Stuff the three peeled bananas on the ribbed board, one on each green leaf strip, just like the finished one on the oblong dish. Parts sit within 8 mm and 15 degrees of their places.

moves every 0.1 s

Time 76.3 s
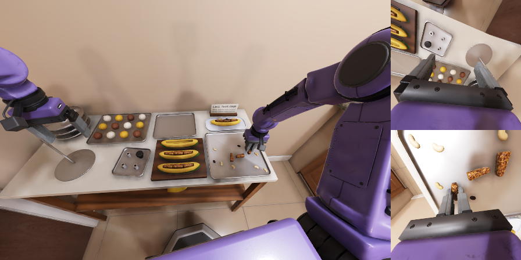C549 R567647343500600500400500502014e566524294 L396589318500600500402500479094e411512238

Re542507495
Re544510494
Re546513494
Re547517493
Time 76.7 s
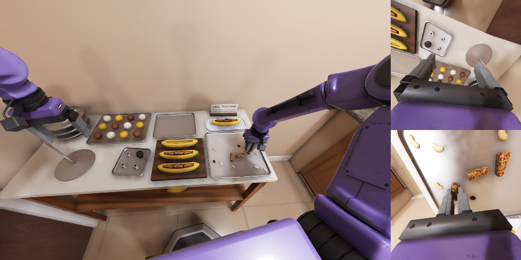C549 R567647342500600500400500502014e579526292 L396589318500600500402500479094e411512238

R500500500e548521493
Re549526492
Re550531491
Re549536490
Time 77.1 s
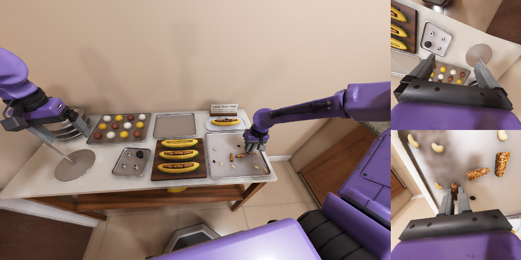C549 R567647342500600500400500501014e594534289 L396589318500600500402500479094e411512238

R500498500e544536489
R500490500e531524488
R497479501500502500500
R487465501500506500500
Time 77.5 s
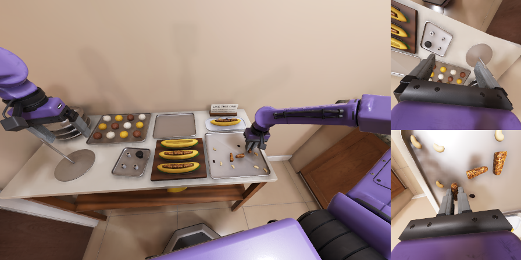C549 R566644343500600500400500502014e605542286 L396588318500600500402500479094e411512238

R473457502500513500500
R453461503500523500500e466469506
R436471504499531500500e450468517
R423484505499537500500e436472526
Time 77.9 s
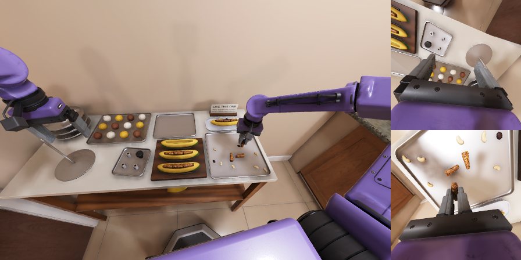C549 R552632344501600500404501526014e597533287 L396588318500600500402500479094e411512238

R416493506499541501500e426476528
R412498506500543501500e420482526
R410500505500543501500e418489521
R410500505500543501500e418495516
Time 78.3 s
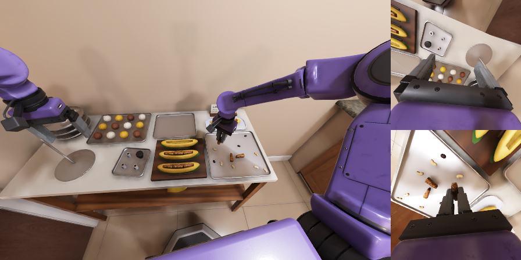C549 R525631346501600500425501566014e573527295 L396589318500600500402500479094e411512238

R410500505500543501500e419501511
R411500506500543501500e421506507
R412501506500542501500e424512504
R416501505500541501500e430516501
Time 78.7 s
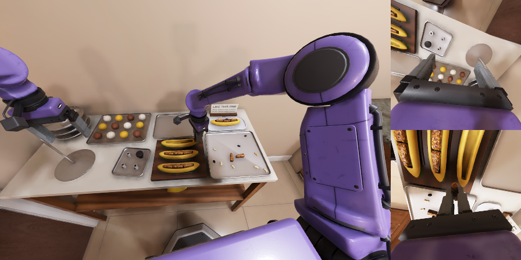C549 R498631348501600499463501593014e548528298 L396589318500600500402500479094e411512238

R424500505501537501500e439519498
R441500504501528501500e453517497
R459500503501519501500
R478500502501511501500
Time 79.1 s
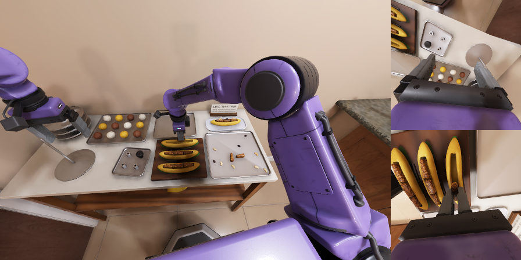C549 R480631350500600500493501600014e531533298 L396589318500600500402500479094e412512238

R490500501500505501500
hold
hold
hold
R501508500
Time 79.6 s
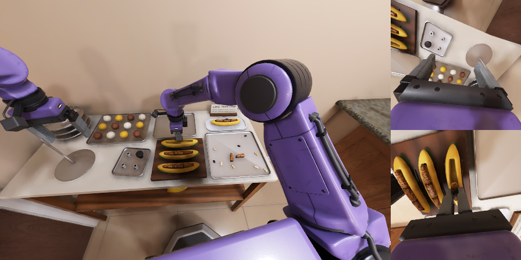C549 R478631350500600499495501600014e529534298 L396588318500600500402500479094e411512238

R501515500501500500500
R501521499
R501520500
R501514500
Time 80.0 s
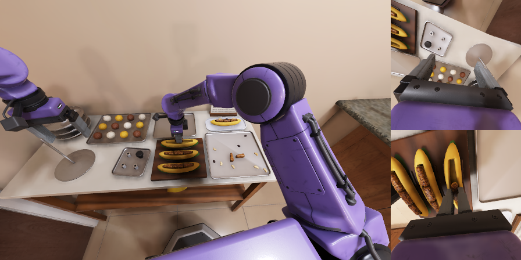C549 R478636350500600500495500600014e528536299 L396588318500600500402500479094e411512238

R500508500500500500515
hold
hold
hold
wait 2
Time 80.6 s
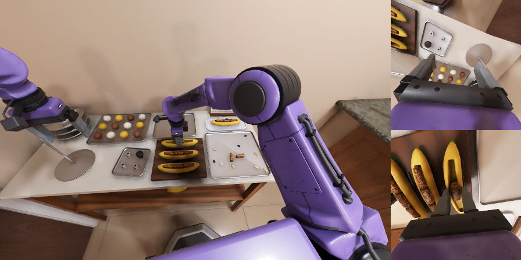C549 R478638350500600500495500600029e527537299 L396589318500600500402500479094e411512238

R501493500
R501487500
R501485500
R503488499
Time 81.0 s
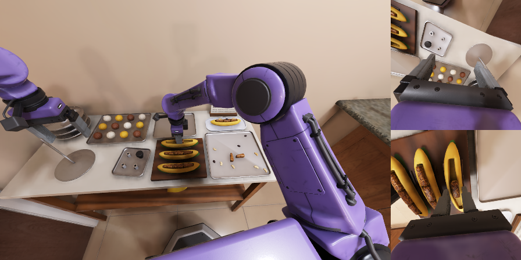C549 R479635350500600500495500600029e528535298 L396588318500600500402500479094e411512238

R511494497500499500500
R523497495
R542499492500498500500e528481496
R559499489500497500500e539476494
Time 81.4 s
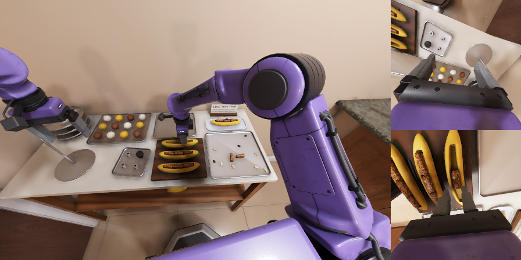C549 R487634348500600500494500600029e532532297 L396589318500600500402500479094e412512238

R571500486500497500500e547474491
R578500484500497500500e550475488
R580500483500497499500e552477486
R581500483500496499500
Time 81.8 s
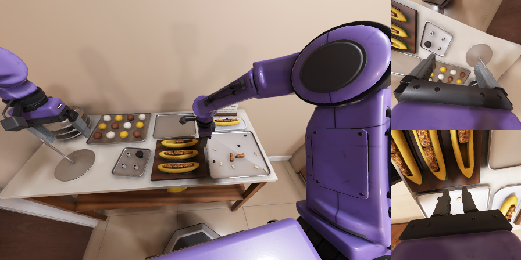C549 R510634343500600501491499600029e547524294 L396588318500600500402500479094e411512238

R581500483500496499500
R582501483499496499500
R581504483499496499500
R578508484e549496483
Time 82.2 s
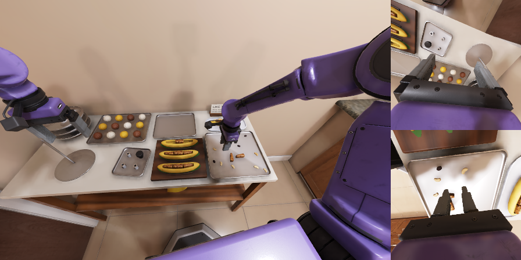C549 R536634338500600501486499599029e563519288 L396589318500600500402500479094e411512238

R568516486500497500500
R556523489
R538525493500498499500
R522521496
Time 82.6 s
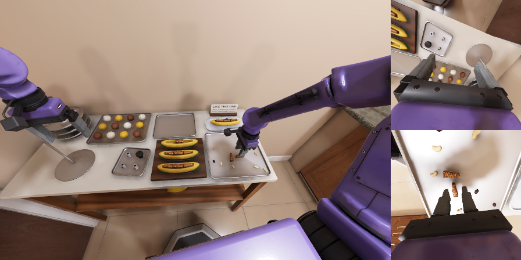C549 R552641334499600501484499599029e575520286 L396588318500600500402500479094e411512238

R509513499
hold
hold
hold
hold
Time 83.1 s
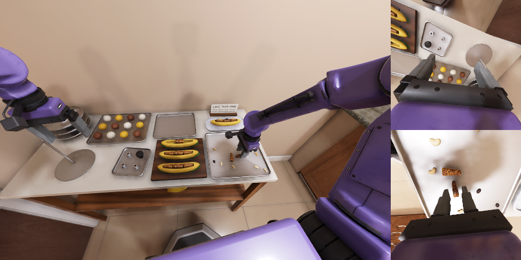C549 R554643334500600501483500599029e575521287 L396588318500600500402500479094e411512238

hold
R500501499
R500502498499500500500
R501506497
R501509498
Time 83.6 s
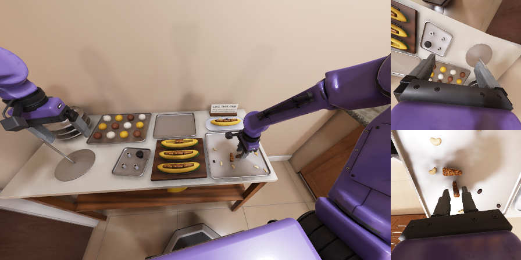C549 R554644334500600500483500599029e575521288 L396588318500600500402500479094e411512238

R500511499
R500510500
R500507500
hold
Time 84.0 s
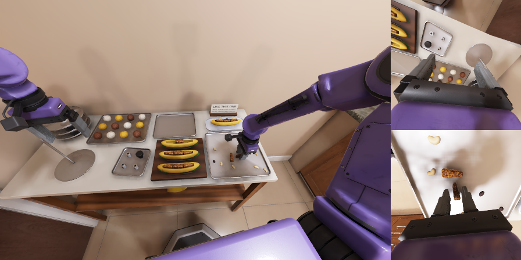C549 R554647333500600500483500599029e574523290 L396588318500600500402500479094e411512238

hold
hold
R500500500500501500483
hold
hold
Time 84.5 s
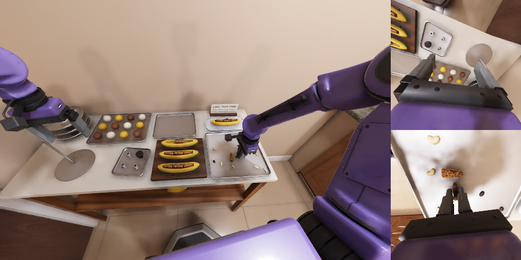C549 R554647333500600500484500599015e573523290 L396588318500600500402500479094e411512238

hold
hold
hold
R500492500
R498482500
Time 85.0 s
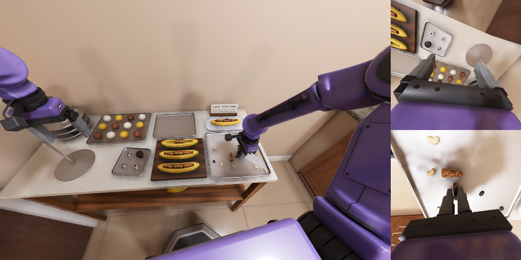C549 R554646333500600500484500599013e573523290 L396588318500600500402500479094e411512238

R490468501e506488480
R479458503500501501500
R461457506500502501500
R445463510500504500500
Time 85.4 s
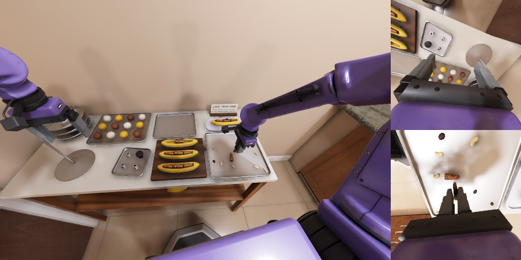C549 R547634335500600500486500599013e574519284 L396588318500600500402500479094e411512238

R430476512500505500500e459495507
R421488513500506500500e451502515
R417496513500506500500e448508519
R416500514500506501500
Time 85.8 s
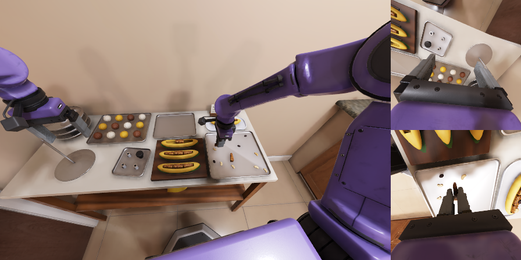C549 R523629339501600500492500600013e560518287 L396589318500600500402500479094e411512238

R415500513500506501500
R415500514500506501500
R414500514500506501500e445523514
R415501514500506501500e447528514
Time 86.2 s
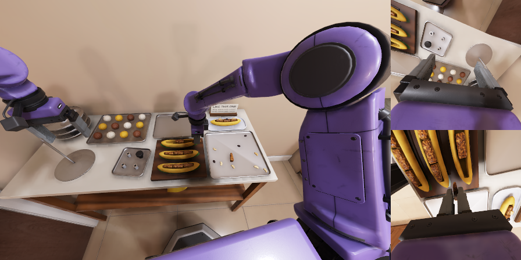C549 R497629344501600500498500600013e542523292 L396588318500600500402500479094e411512238

R417501513500506501500e450531512
R422501513501506501500e452534510
R434500511501505501500
R449500508501504501500
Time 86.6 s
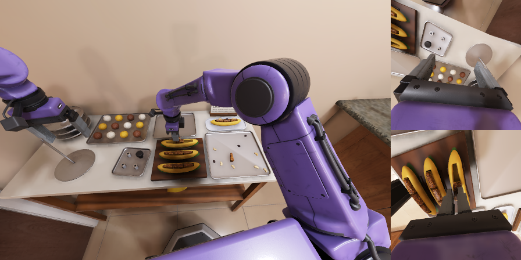C549 R473629348500600500504500600013e527533296 L396588318500600500402500479094e411512238

R468502505
R484504503
hold
R499503502
